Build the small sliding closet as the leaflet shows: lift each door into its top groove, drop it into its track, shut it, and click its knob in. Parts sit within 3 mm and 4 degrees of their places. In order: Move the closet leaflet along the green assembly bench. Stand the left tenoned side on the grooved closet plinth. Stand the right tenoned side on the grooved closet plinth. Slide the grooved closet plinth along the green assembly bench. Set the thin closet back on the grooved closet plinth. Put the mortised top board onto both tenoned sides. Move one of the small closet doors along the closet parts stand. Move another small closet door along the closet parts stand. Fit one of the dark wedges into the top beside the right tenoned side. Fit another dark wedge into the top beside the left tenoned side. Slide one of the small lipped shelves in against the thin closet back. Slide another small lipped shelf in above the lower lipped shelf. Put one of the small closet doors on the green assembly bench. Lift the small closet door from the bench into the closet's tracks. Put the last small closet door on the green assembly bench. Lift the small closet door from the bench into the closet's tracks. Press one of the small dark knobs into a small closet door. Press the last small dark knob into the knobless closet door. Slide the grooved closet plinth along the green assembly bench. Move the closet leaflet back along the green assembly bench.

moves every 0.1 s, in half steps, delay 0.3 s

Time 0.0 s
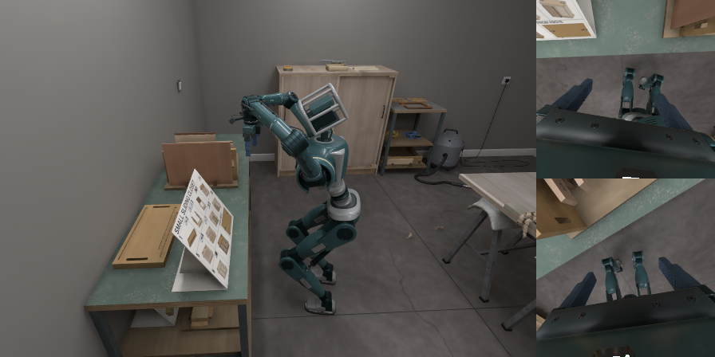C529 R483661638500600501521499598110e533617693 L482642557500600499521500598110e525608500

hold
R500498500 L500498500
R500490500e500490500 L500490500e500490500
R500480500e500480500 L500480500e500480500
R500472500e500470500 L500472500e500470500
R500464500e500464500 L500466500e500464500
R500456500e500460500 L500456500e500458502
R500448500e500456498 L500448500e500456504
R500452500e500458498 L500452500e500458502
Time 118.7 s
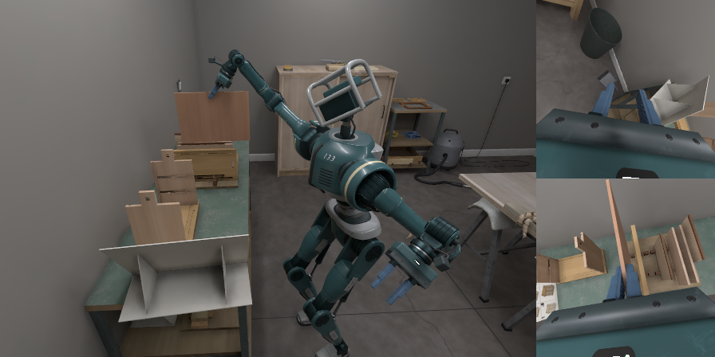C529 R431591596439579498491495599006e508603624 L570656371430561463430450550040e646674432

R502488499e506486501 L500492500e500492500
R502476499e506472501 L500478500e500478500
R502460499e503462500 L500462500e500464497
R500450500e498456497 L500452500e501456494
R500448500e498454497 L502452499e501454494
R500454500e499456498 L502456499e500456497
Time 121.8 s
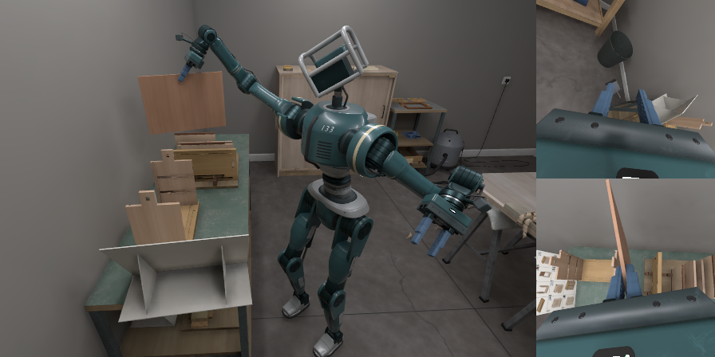C529 R406566569442579484467495594006e475577614 L597631384441561447420450531040e655649462

B501478552
B501483539
B501491522
B500496511
B498493518
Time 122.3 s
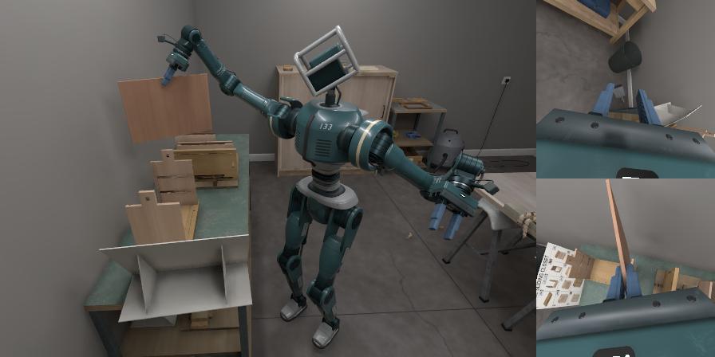C529 R395566546446579473450495586006e454577604 L616631400452561437415450516040e659649488

B497485535
B496478550
B496476556
B496477554
B497482544
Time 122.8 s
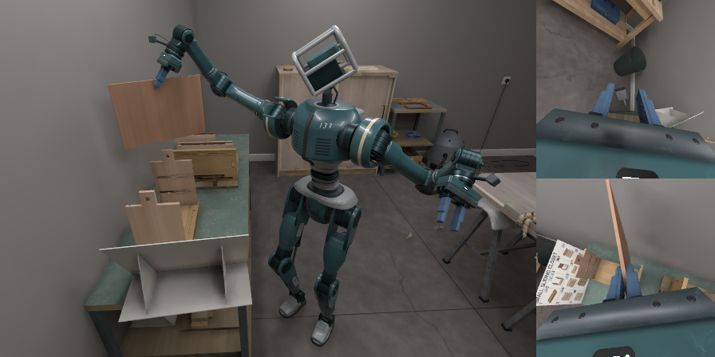C529 R392566534448579468442495581006e444577597 L626632409458561432414449508040e660649501

B498489527
hold
hold
hold
hold
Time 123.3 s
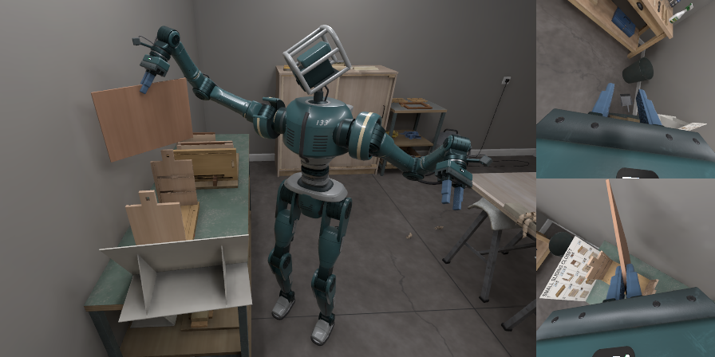C529 R387566513455579459429495570006e428577584 L640631431471561426414450493040e658649527

hold
R488500499502486498500
R478500496504472498500
R476502494506468499500
R477506492506468501500
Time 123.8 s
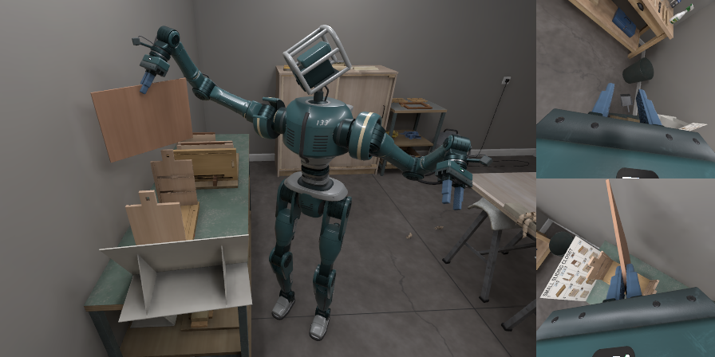C529 R387566513455579459429495570006e429577584 L640631431471561426414450493040e658649527

R477508486504466500500
R479510482502466502500
R480514478502468502500
R482516478502468502500
R484518475502466502500
